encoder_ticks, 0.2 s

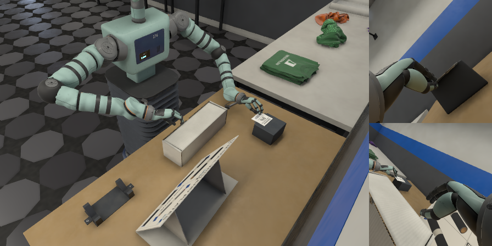R joints 51 86 -67 127 -13 -15 114, 464 -186 994, 34 47 -82, 73 42 54, 26, tips 13 20 105, 18 59 105, 3 59 105. L joints 37 44 -57 80 -57 -53 144, 631 235 878, 87 -6 -49, -49 3 -87, 0, tips 12 -31 104, 18 -43 106, 3 -44 105. Torso joints 270. Base. Camera 1009 -699 1705, -51 52 -69, 72 69 -1
2631,3032,1284,3491,1895,1880,3347,26,13,20,105,18,59,105,3,59,105,2470,2547,1400,2954,1403,1445,3683,0,12,-31,104,18,-43,106,3,-44,105,270,0,0,2048

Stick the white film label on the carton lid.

2632,3032,1283,3490,1895,1881,3347,26,13,20,105,18,58,105,3,58,105,2474,2549,1403,2958,1413,1451,3672,0,13,-41,100,17,-34,102,4,-40,103,270,0,0,2048
